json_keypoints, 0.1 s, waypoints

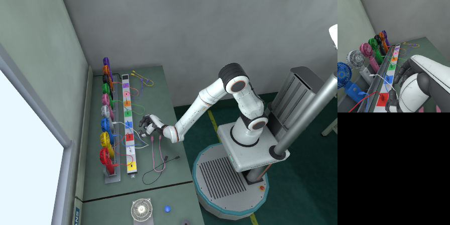R 670 -200 109, 78 -17 -60, -21 -98 1, 9, tips 24 45 155, 25 89 156, 8 62 105, -14 57 94, -30 55 84. Base. Camera 663 543 1137, -15 -62 -77, -97 25 -1
{"arm": {"points": [576.1, -179.7, 181.0, 672.7, -185.6, 108.4, 666.6, -214.4, 108.6], "thumb": [24.5, 44.6, 154.6], "index": [24.9, 89.1, 156.4], "middle": [8.5, 61.6, 105.5], "ring": [-13.9, 57.1, 94.1], "little": [-30.1, 55.4, 84.5]}, "base": [0.0, 0.0, 0.000]}

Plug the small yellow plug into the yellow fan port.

{"arm": {"points": [576.5, -180.2, 181.8, 672.5, -185.8, 108.5, 666.5, -214.4, 108.6], "thumb": [24.7, 43.9, 154.4], "index": [24.8, 88.3, 156.2], "middle": [8.3, 61.8, 105.8], "ring": [-14.0, 57.1, 93.3], "little": [-30.5, 55.3, 84.6]}, "base": [5.0, -58.0, 0.000]}
